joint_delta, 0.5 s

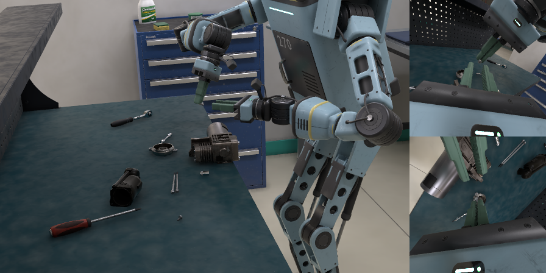R joints 90 17 -81 115 -129 92 -43, 439 19 169, 41 16 -90, 62 68 40, 3. L joints 29 49 -58 131 -55 -24 -91, 395 74 162, 74 -67 1, -67 -74 0, 21. Torso joints 468. Base. Camera 969 1721 697, -29 -89 -34, -95 32 -5

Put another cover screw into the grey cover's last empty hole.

R501493494519486506512497 L522482471501531471459500 B500500500
